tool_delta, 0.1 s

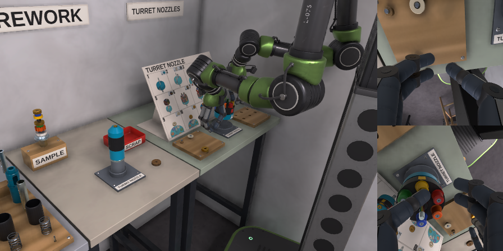R 219 455 1133, 6 99 -15, 40 -16 -90, 31, tips 0 -22 143, 12 26 147, -12 26 147. L 117 509 986, 0 100 0, 83 0 55, 15, tips 0 16 145, 12 -16 146, -12 -16 147. Base. Camera 602, 3 46 89, 100 -6 0

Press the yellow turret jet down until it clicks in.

R507501519498501500507t500493504i500501500m500499500 L501500500500500500501t500500500i500500500m500501500 B500500500
